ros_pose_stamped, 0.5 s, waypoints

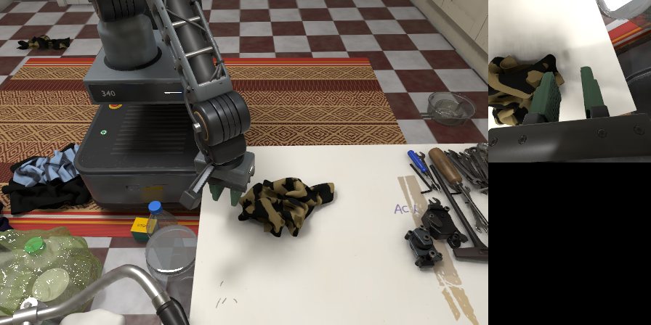R 510 275 473, 0 0 -100, -35 -94 0, 28. Camera 909 313 983, -69 -1 -73, 0 100 -1
pose: {position: {x: 0.5095, y: 0.2751, z: 0.4726}, orientation: {x: 0.984, y: -0.179, z: -0.001, w: 0.000}}
gripper: {position: 0.0282}

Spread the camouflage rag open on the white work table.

pose: {position: {x: 0.5058, y: 0.2982, z: 0.4626}, orientation: {x: 0.984, y: -0.179, z: 0.000, w: 0.000}}
